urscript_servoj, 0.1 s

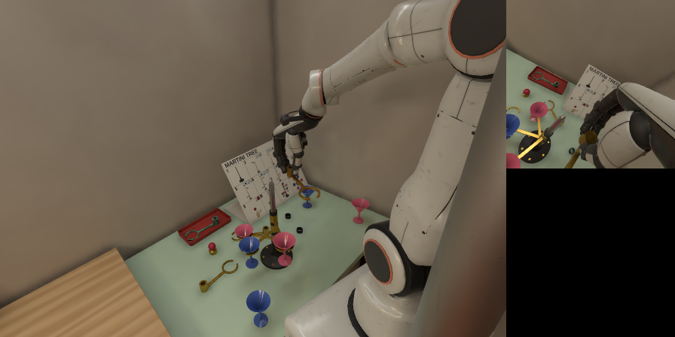R joints 18 -16 130 8 40 -40, 495 -80 373, -6 0 -100, 100 0 -6, 16, tips 20 47 176, 33 82 177, 10 88 178, -15 61 80, -31 60 72. Torso joints 576. Base. Camera -106 367 790, 78 -41 -48, -51 -86 -9
servoj([0.3110, -0.2707, 2.2736, 0.1316, 0.6913, -0.7007])
rq_move(224)
set_thumb([0.020, 0.047, 0.176])
set_index([0.033, 0.082, 0.177])
set_middle([0.010, 0.088, 0.178])
set_ring([-0.015, 0.061, 0.080])
set_little([-0.031, 0.060, 0.072])
set_torso([0.576])
set_base([0.000, 0.000, 0.0000])

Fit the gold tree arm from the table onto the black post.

servoj([0.3340, -0.2387, 2.2335, 0.2579, 0.7806, -0.9961])
rq_move(252)
set_thumb([0.022, 0.068, 0.169])
set_index([0.032, 0.073, 0.174])
set_middle([0.009, 0.075, 0.172])
set_little([-0.030, 0.059, 0.073])
set_base([0.000, 0.000, -0.0003])
